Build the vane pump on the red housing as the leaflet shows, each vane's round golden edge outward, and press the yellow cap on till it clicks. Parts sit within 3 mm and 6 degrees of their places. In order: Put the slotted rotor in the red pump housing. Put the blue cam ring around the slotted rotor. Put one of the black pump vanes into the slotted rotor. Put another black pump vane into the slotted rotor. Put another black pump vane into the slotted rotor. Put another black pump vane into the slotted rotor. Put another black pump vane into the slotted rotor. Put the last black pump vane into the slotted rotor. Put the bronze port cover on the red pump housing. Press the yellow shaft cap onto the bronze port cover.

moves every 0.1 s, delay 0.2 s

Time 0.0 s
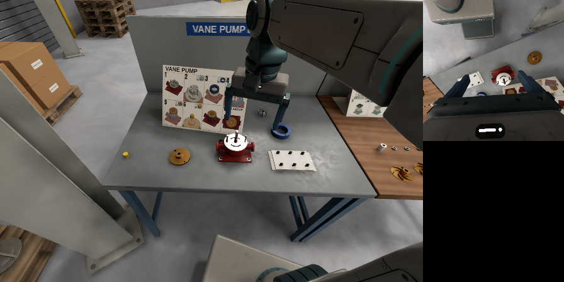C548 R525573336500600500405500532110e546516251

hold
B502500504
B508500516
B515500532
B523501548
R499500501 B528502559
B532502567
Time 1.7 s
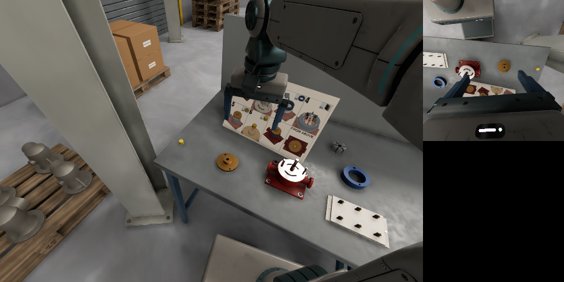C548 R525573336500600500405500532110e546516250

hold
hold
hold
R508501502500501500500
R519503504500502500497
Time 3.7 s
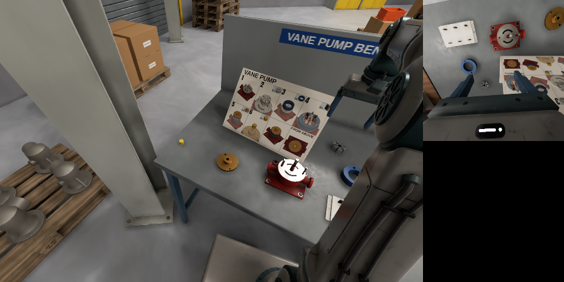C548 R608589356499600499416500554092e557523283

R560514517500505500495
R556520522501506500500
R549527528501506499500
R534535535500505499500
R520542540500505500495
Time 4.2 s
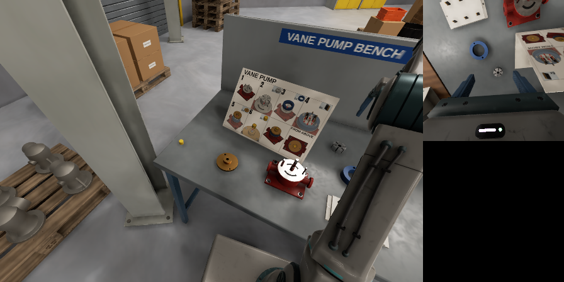C548 R639597366499600500422500562087e576538302

R505547540501505500500
R497550535501505499500
R494550525501505499500
R496549514501505499496
R498548505501504500500e495512510
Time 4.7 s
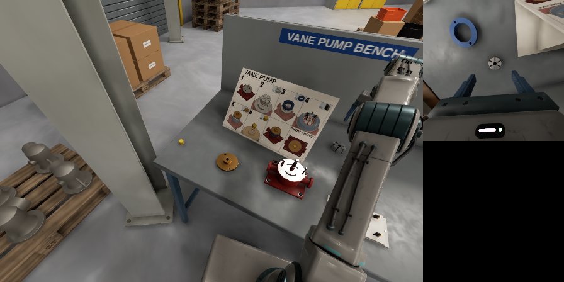C548 R646621385500600499428500569082e588561318

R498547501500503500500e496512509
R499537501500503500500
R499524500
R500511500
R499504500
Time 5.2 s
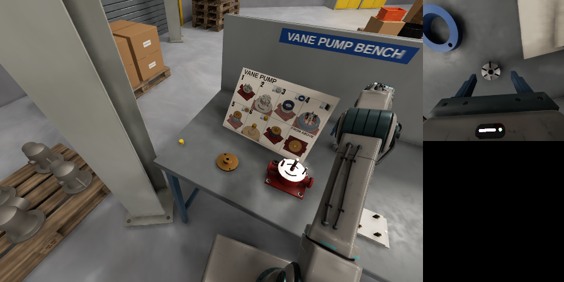C548 R646644387500600500432500574078e587568324

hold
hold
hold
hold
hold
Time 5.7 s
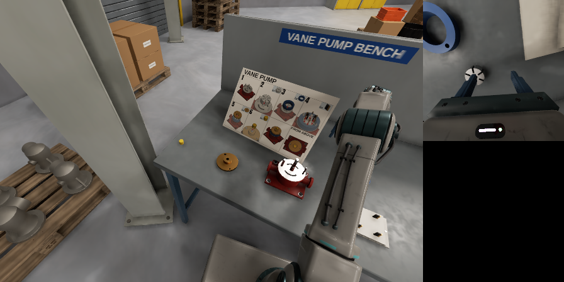C548 R645646387500600500432500574078e588569324

hold
R505500497
R510500493
R519501486500499500500
R526501481
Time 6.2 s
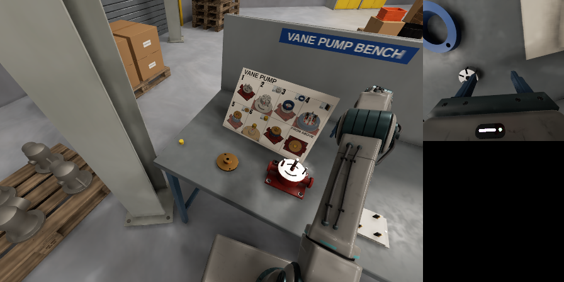C548 R647646387500600500432500574078e588569324

R530499479500499500500
R528499480
R518502487
R507504495
R501503499
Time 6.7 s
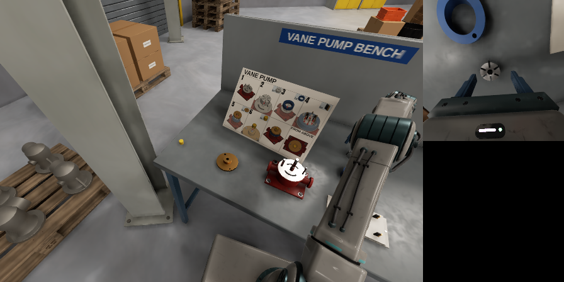C548 R660646377500600500431500573078e595570320

R500501500
hold
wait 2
R500505500500499500500
R500510500
R500517500
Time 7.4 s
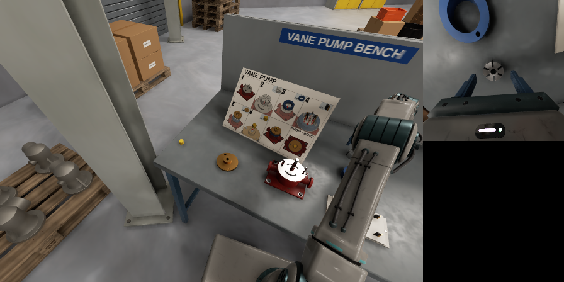C548 R661647376500600500431500573078e597571320

R499521500
R499519499
R499513499
R500506500
R500502500500500500462
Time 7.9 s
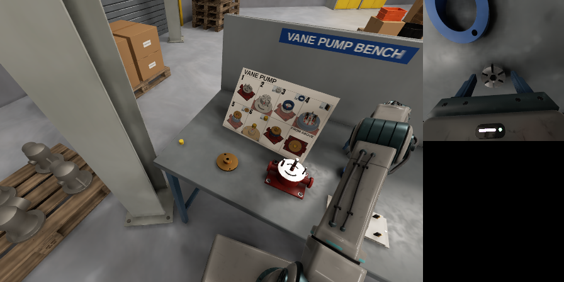C548 R661656376500600500431500572078e597574321

hold
hold
hold
R500498500
R500492500
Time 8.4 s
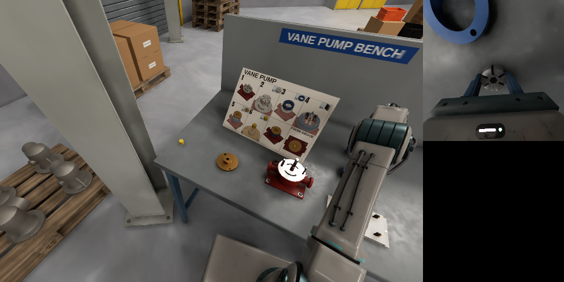C548 R661657376500600500431500572053e597574321

R500482500500501500500
R499466500500502499500
R497452498500502499500
R491445492500503500500
R484445486500503500500
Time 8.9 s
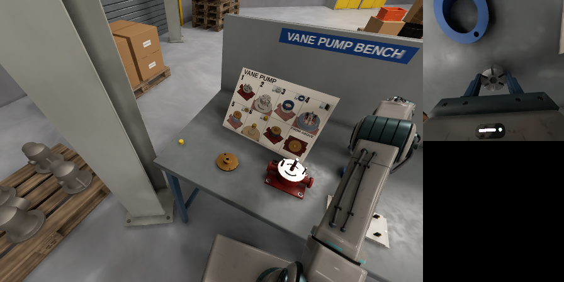C548 R660648376500600500432500573053e596571320

R474451481500503500500
R465459478500503500500e464453482
R455470478500503500500
R448479479499503501500
R444487481499503501500
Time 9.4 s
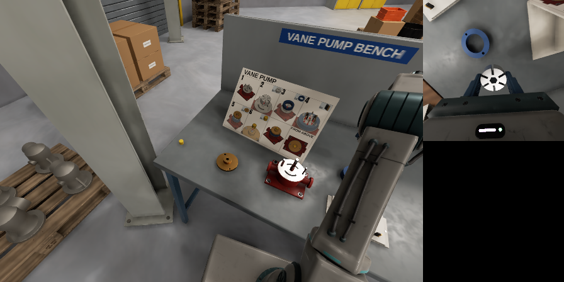C548 R648623367501600501436500577053e584550312

R443492483500504500500
R441495484500503500500
R441495484499503500500
R442496485499503500500
R442496485500503500500
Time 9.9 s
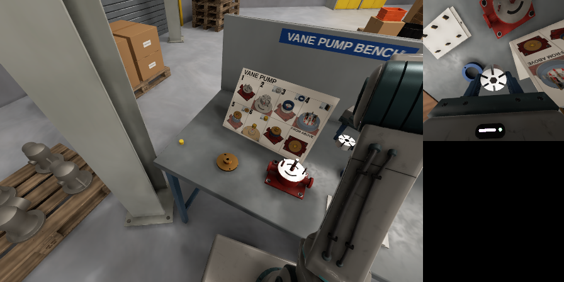C548 R618618358500600501441500581053e564531298

R442497485500503501500
R443498484500503501500
R448503486500503500500
R455507488500503500500
R473512493
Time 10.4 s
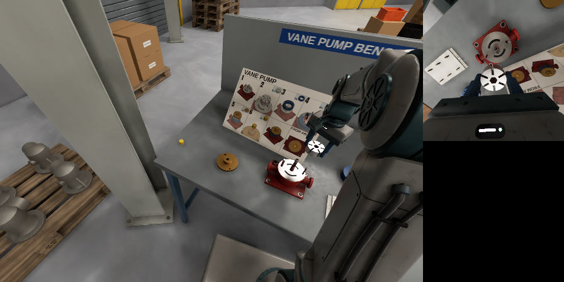C548 R587617349500600500446500584053e551521280

R490514498
R499509500
hold
hold
hold
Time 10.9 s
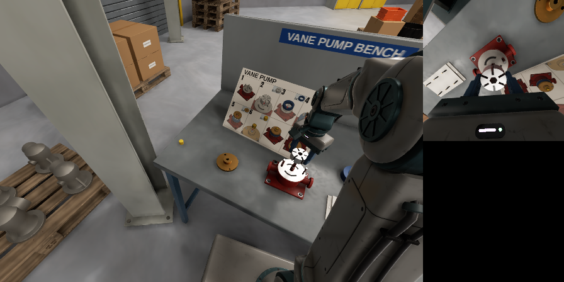C548 R577623347500600500448500585053e548520276

hold
hold
R501502500
R502506500
R501508499
R500510499
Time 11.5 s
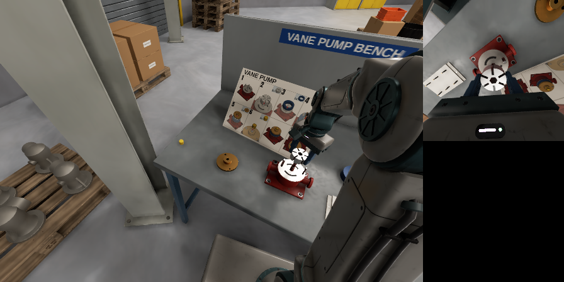C548 R577624347500600500448500585053e548520277

R500517499
R500523500
R500520500
R500513500
R500512499
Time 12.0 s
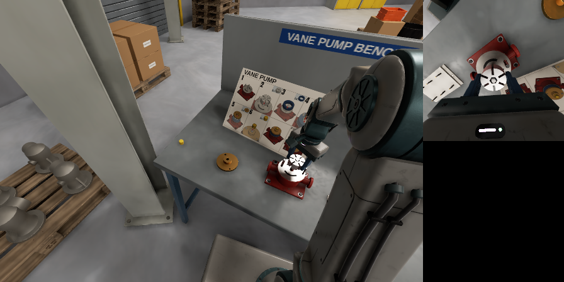C548 R577633347500600500448500585053e548522282

R500514500
R500514500
R500510499
R500505499
hold
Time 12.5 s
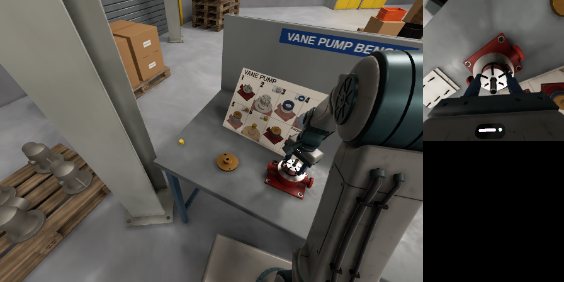C548 R578641347500600500448500585053e548524287

hold
R500501499499500500515
hold
hold
hold
R500495500
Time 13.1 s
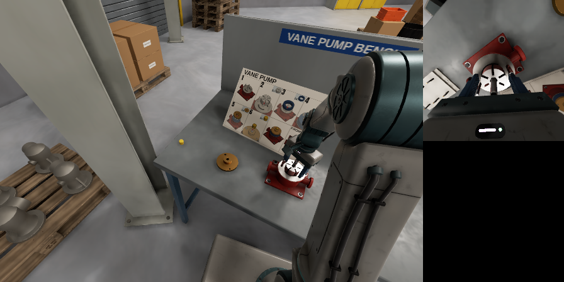C548 R578642347500600500448500585068e549524288

R500487501
R500476501
R500464500
R507460500500500500505
R518463500
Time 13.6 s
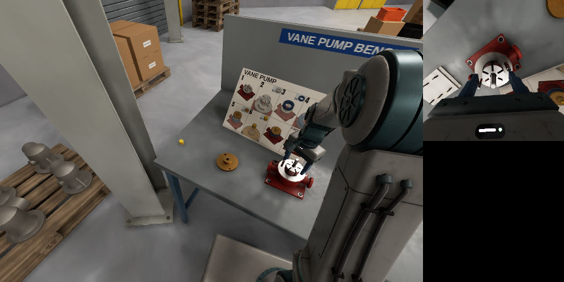C548 R577634347500600500448500585068e548523285

R533476501500500500512
R550492501
R560507501500500500507
R561516501e519515532
R560520500500500500508
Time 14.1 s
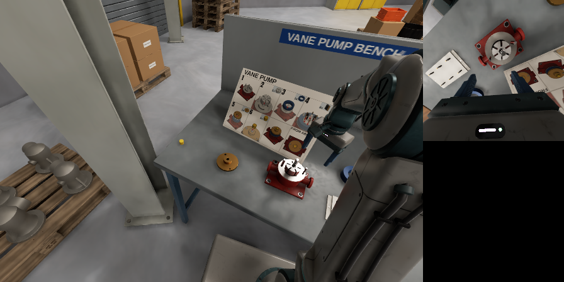C548 R594622347500600500448500585087e552521280

R559522500
R560523500500500500507
R559524500
R554526501500500499507
R548529501
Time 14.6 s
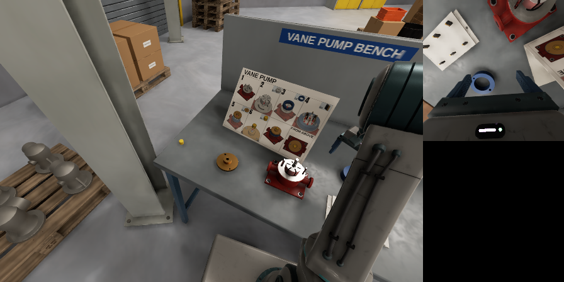C548 R626633348499600499447500585102e565531297

R535529500
R517525500501500500500
R503516501
hold
hold
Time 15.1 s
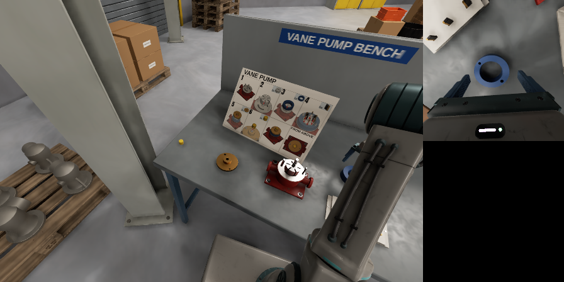C548 R645647348499600500447500585109e581543307

hold
hold
R502504499
R505509498
R505516498
R504521499
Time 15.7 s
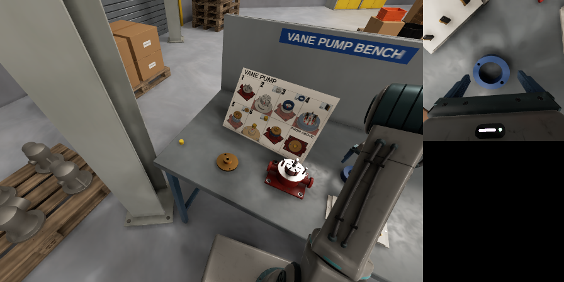C548 R645648348500600500447500585109e582544307

R501519499
R501513499
R500506500
R500502500500500500472
hold
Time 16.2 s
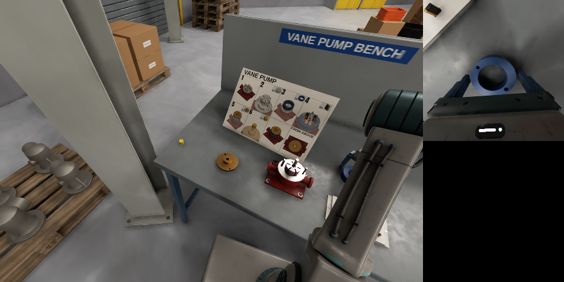C548 R647657347500600500447500585109e585548310

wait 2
R500498500
R500491500500499500500
R499480500500496500500
R496461500500488499500
R489446500501480499500
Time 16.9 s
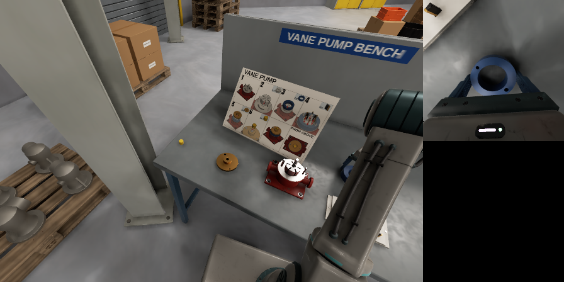C548 R646656347500600500446500584095e585548309

R473445500501475500500
R458453500500473500500
R448462501500472500500
R443467501500472501500
R441471500500473501500
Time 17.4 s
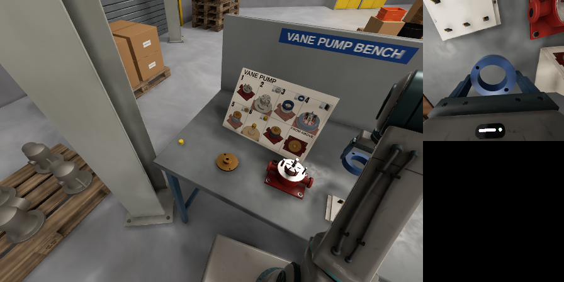C548 R633632347501600500417500556095e575535298

R440473501500473500500
R438478501500472500500
R436484500500472500500
R436491500499473500500
R439497500499474501500
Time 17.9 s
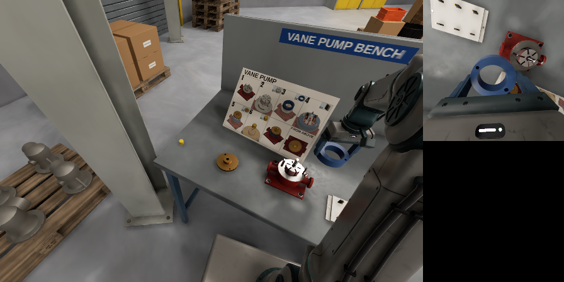C548 R601619347500600500400500508095e560523282

R454509500500479501500
R473520500500485501500
R489522500500492500500
R497518500
R500509499
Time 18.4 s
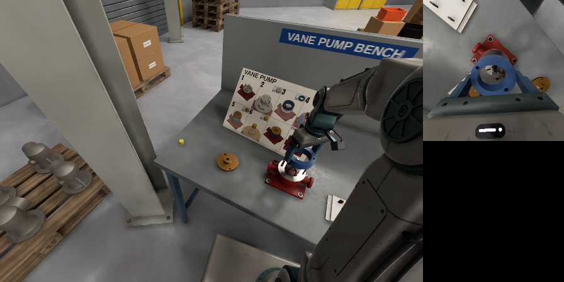C548 R578625347500600500405500470095e553520276

R500501499
hold
hold
hold
R500501500
R500504500500499501500
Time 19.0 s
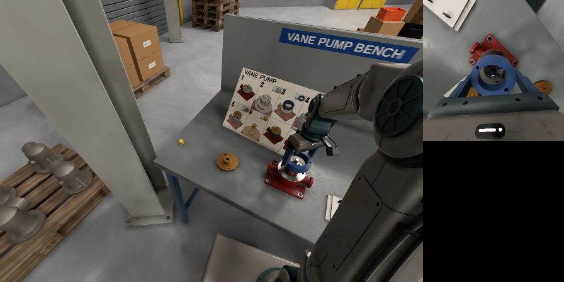C548 R577629347501600500405500469095e554521278

R500507500
R500508500
R500515500e498504511
R500521500
R500519500
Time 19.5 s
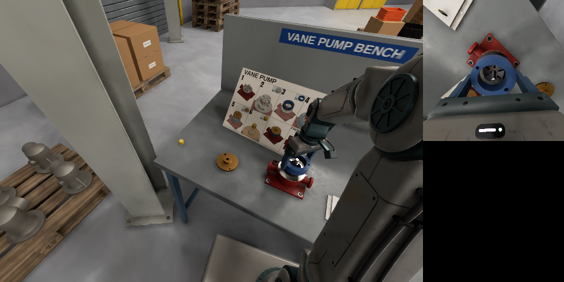C548 R577633347500600500405500469095e554522281

R500511500
R500503500
R500499500
hold
hold
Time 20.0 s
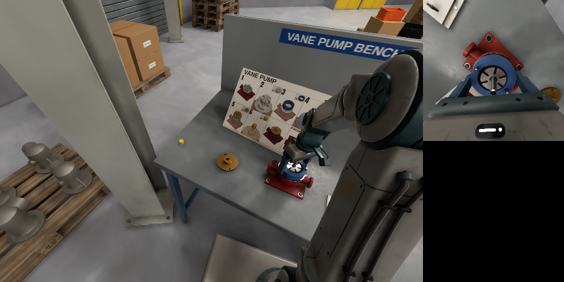C548 R577641347500600500405500469095e554524286

R500501500500500500514
R500501500500500500513
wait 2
R500496499
R500488500
R500477500
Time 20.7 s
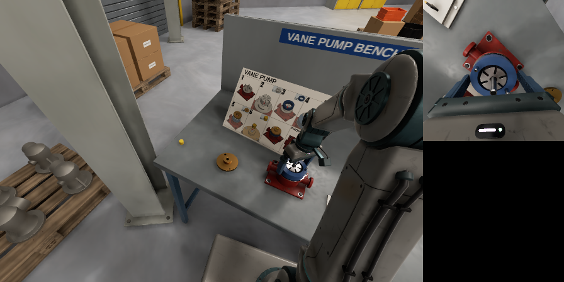C548 R577641347500600500405500469108e554524286

R500466500
R505461497500497500488
R513463491500492500500
R526475483500486500471
R540492474499481500500
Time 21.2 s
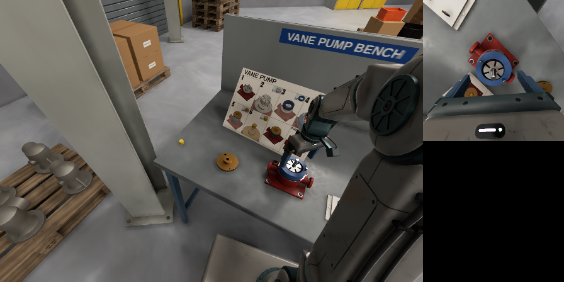C548 R578628347500600500406500467106e553521278

R547509470499479500481
R547521469500478500500
R546528470500478500481
R544531470500477500500
R540533474500478500484
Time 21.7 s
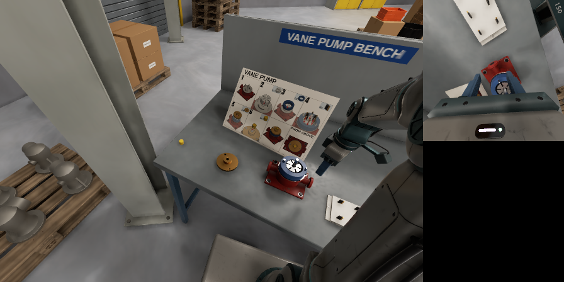C548 R598625334500600500422500438058e558519272

R534535477500480500500
R524533484500484499497
R511526493500490499500
R502515498
R500506500500499500500
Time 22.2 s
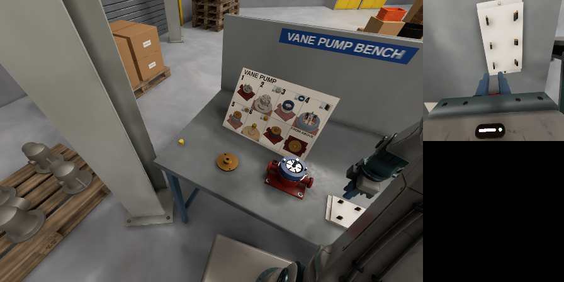C548 R618643321499600500450500413020e570524279

hold
hold
hold
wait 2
R499506499
R499512498500501500500
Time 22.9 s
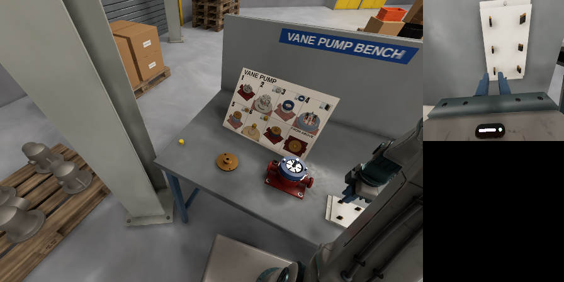C548 R619647321500600500453500412020e572525282

R500514498
R500513499
R500508500
R500503500500500500480
hold
